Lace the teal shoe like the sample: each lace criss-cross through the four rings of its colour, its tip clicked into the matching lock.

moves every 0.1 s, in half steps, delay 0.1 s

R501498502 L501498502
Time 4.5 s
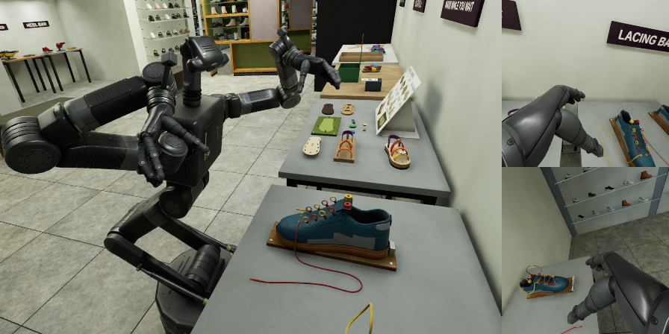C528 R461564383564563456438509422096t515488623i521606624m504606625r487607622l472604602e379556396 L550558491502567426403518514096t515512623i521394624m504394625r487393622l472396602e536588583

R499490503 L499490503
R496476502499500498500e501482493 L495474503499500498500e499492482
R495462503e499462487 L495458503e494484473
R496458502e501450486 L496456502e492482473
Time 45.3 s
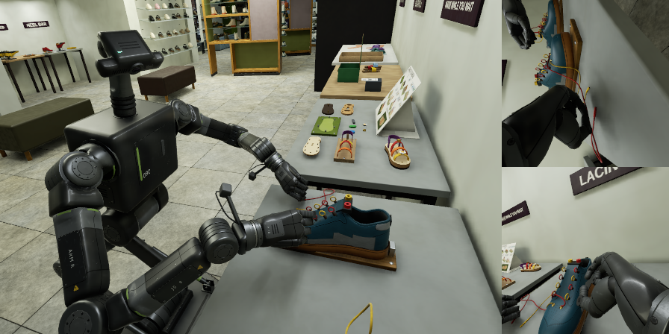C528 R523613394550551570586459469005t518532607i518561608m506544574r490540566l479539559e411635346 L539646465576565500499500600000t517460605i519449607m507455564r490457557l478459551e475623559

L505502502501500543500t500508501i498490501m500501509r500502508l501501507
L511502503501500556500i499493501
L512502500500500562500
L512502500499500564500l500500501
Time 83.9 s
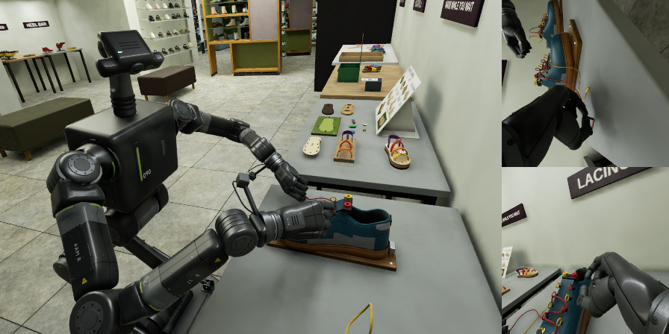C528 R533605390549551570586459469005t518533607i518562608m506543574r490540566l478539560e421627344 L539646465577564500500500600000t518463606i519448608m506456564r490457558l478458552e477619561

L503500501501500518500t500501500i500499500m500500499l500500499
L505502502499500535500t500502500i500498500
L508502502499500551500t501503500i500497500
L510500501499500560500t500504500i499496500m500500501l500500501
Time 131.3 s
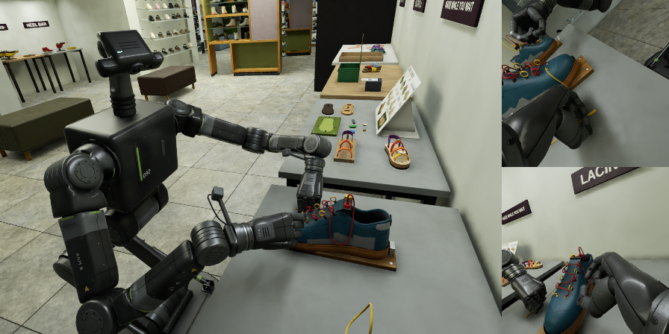C528 R518616396549551570586460469004t518533606i518561608m506543574r490540566l479539559e409646359 L535651450500600500538500592000t517462607i519447608m506457574r490460566l478461559e497617527

Lt501493496i502507496m500500497r500500497l501500497
Lm500500497
Lm500500497r500500497
R498500501 Lm500500497r500500497l501500498
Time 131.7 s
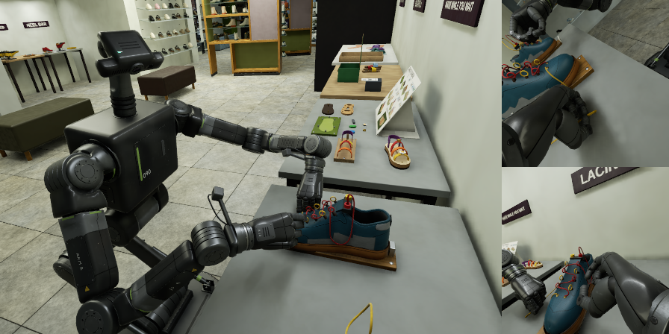C528 R518616396549551570586460469004t518533606i518561608m506543574r490540566l479539559e409646359 L535651450500600500538500592000t518461606i521448608m506457571r490460563l479461557e497617527

R514520501515502498500 L496492502m500500497l501499498
R532546505531502499500 L496482502500496500500m500500497r500500497l500499498
R538554511534502500500 L497470499496488500500m500500497l500500498
R533542518522502499500 L498466496491478500500m500500497r500499497l500500498
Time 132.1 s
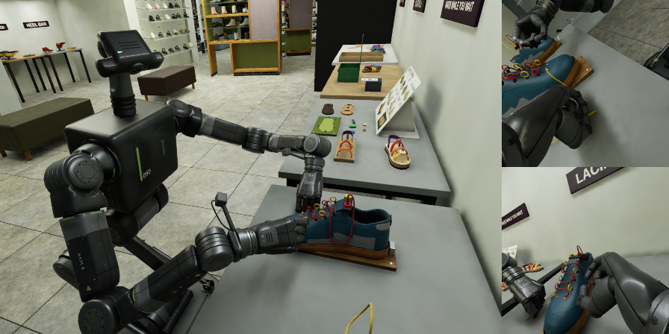C528 R522622396550542576586464464004t518533606i518561608m506543574r490540566l479539559e409650364 L535650450500600500537500593000t518461606i521448608m506457567r491460560l479460554e497617528

R524526523511502499500 L495464496486468499500
R521518525 L493464495483458498500m500499498l500499498
R512510518502500499500 L493464495481452499500m500499498r499499499
L493464492479448500500
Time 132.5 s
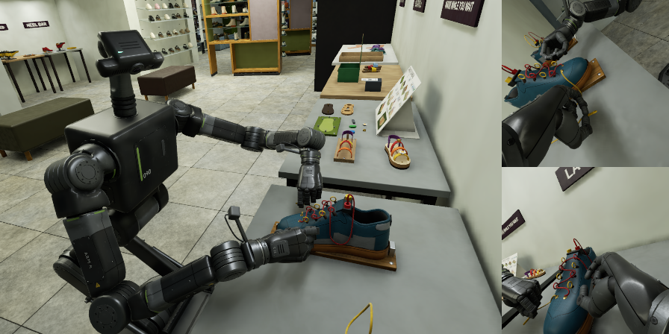C528 R527627401551536578585466460004t518533606i518561608m506543574r490540566l479539559e411652369 L534643449502600490514509599000t518461606i521448608m506456564r491459557l479460552e493619536

L493464492478446498500
L492464490478446498500m500499499r500499499l500499499
L491464491478446498500
L491464491479446500500
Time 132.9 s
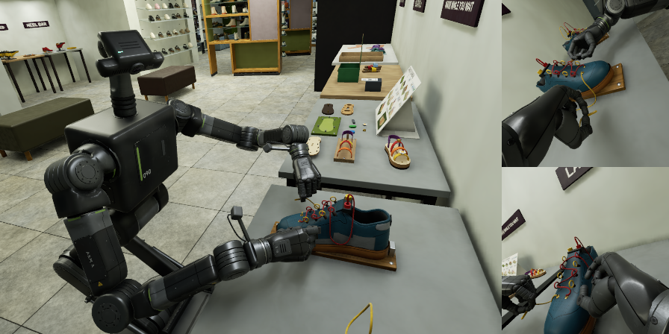C528 R528627401551535579585466460004t518533606i518561608m506543574r490540566l479539559e411652369 L534636447508597478479523595000t518461606i521448608m506455563r490458556l478459551e488622543

L491464491479446500500
L492464490478446498500
R500498500 L491464489478448498500
L491464489478448498500
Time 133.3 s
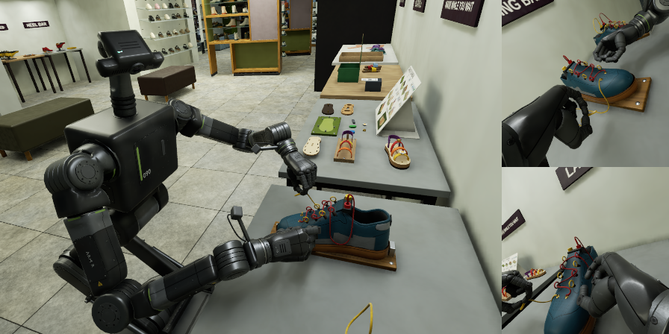C528 R528627401551535579585466460004t518533606i518561608m506543574r490540566l479539559e411652369 L533630445519593470448536577000t518461606i521448608m506455562r490458556l478458551e484627544

L490470485479448500500
L488476479479448500500
L485490465481448499500
L483502452481448499500
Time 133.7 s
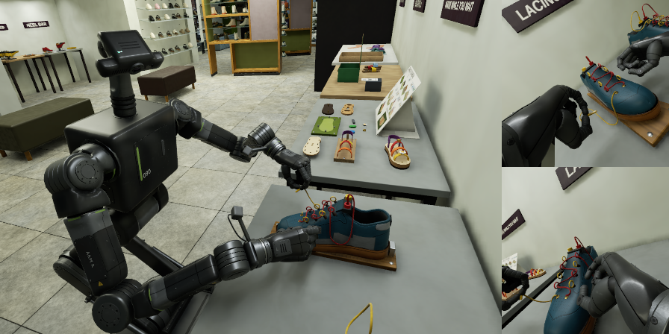C528 R528627401551535579585466460004t518533606i518561608m506543574r490540566l479539559e411652369 L531624442530589465426545550000t518461606i521448608m506455562r490458556l478458551e481636533

L479510441480448497500
L479514436483452498500
L483512436486460499500e476530394
L489506440490468499500e495508416
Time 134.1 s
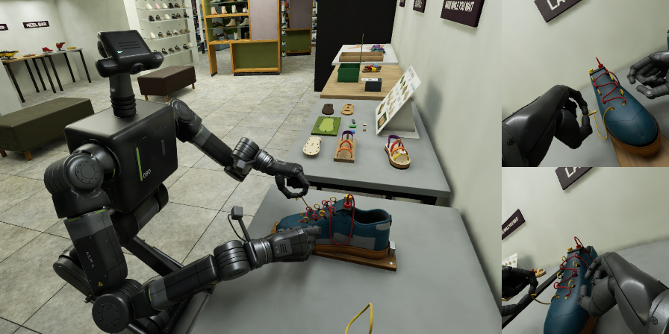C528 R528627401551535579585466460004t518533606i518561608m506543574r490540566l479539559e411652369 L528626430542584466415549516000t518461606i521448608m506455562r490458556l478458551e476646512

L500496445494480497500e517486440
L505492451e521480454
L511494462e514484467
L510500472498500501500e505492477
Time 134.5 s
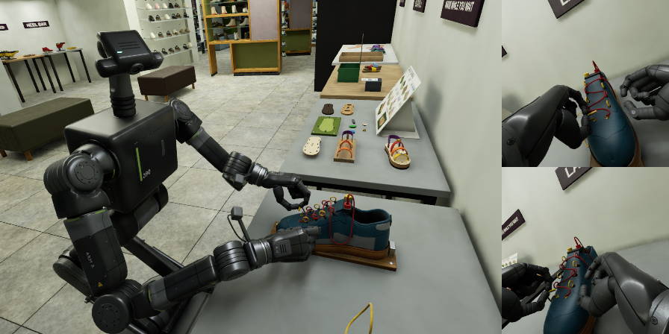C528 R528627401551535579585466460004t518533606i518561608m506543574r490540566l479539559e411652369 L529626420547582468414551504000t518461606i521448608m506455562r490458556l478458551e479643502

L507502487
hold
hold
hold
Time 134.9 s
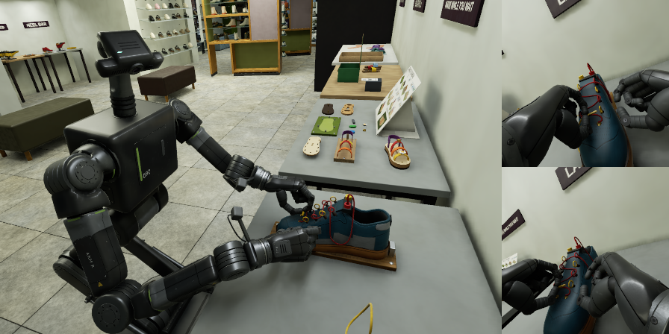C528 R528627401551535579585466460004t518533606i518561608m506543574r490540566l479539559e411652369 L530627417547582468414551504000t518461606i521448608m506455562r490458556l478458551e479643500

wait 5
R500498509 L500502500496496500500
R502498515 L503506496494492501500
R502498520 L504508495492492502500
R503498519 L503508494494494501500
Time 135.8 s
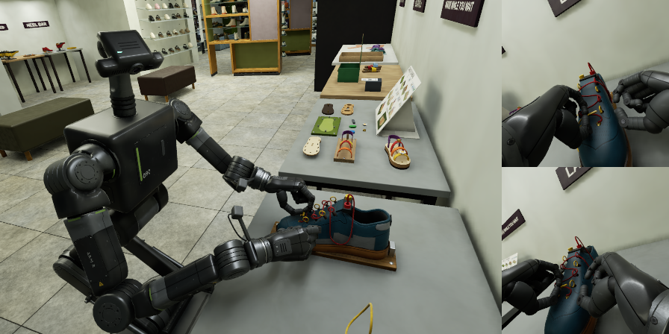C528 R528627403551535579585466460004t518533606i518561608m506543574r490540566l479539559e412652370 L530628416547582467414550500000t518461606i521448608m506455562r490458556l478458551e478643499

R502498517 L502504492500504500500
R502498517 L502498487508514498500
R502498515 L501494486513524495500
R503498514 L500492484517528493500
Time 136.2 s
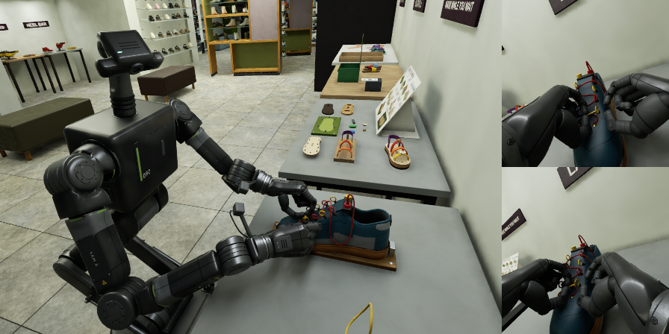C528 R529627405551535579585466460004t518533606i518561608m506543574r490540566l479539559e413653372 L531628414546582466414550504000t518461606i521448608m506455562r490458556l478458551e479642500

R502498512 L498492485517528493500
R502496512 L498492485517526493500
hold
L499496498504508498500
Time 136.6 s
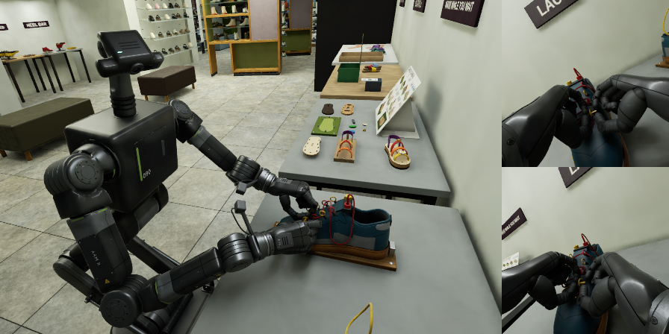C528 R530627408551535579585466460004t518533606i518561608m506543574r490540566l479539559e414653374 L531627411544584468419553525000t518461606i521448608m506455562r490458556l478458551e483639502

L497498499
hold
Lt500494497r500499500
Rt500504500i501495500
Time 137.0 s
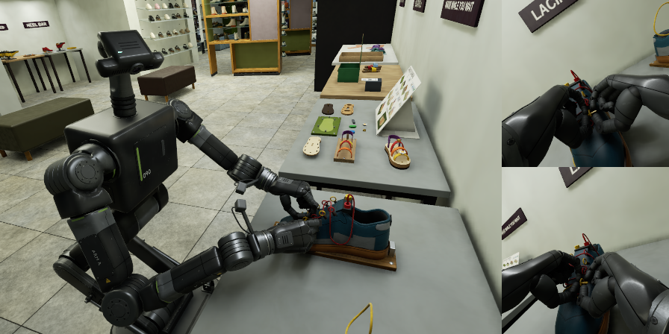C528 R530627408551535579585466460004t518533606i518561608m506543574r490540566l479539559e414653374 L531627411544584467419553527000t518461606i521448608m506455562r490458556l478458551e483639503

R499498498
Rt500499500i501495500
Rt500500499i500499499
Rt500503498i500497498m500500499r500500499l500500499
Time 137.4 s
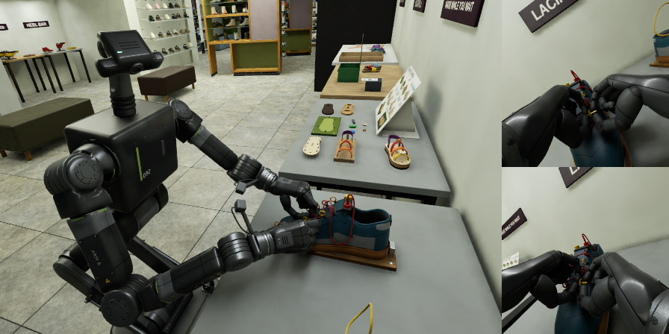C528 R530627408551535579585466460002t518533607i519557608m506544574r490540566l479539559e414653374 L531627411544584467419553527000t518461606i521448608m506455562r490457556l478458551e483639503

Rt500505498i500496498m500500497r500500497l500500497
R498498501t501505498i501496498
Rt500499501i500497501m500500501r500500501l500500501
Ri500501501
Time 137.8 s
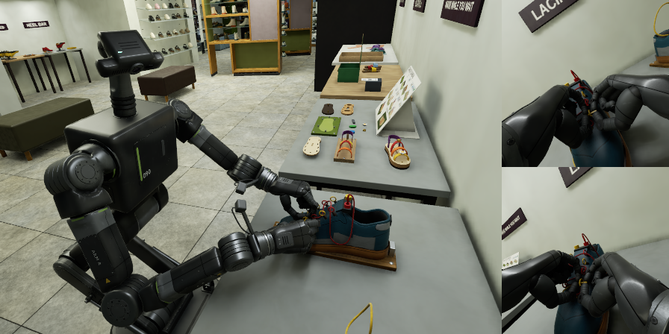C528 R530627408551535579585466460000t518536605i519554607m507543572r490540563l478539557e414653374 L531627411544584467419553526000t518461606i521448608m506455562r490457556l478458551e483639503

Rt500501500i500499500m500500501
Rt500505498i500497498m500500497r500501498l501501498
Rt500504498i500498498r500500497
Rt500504499i500497499m500500497r500500497
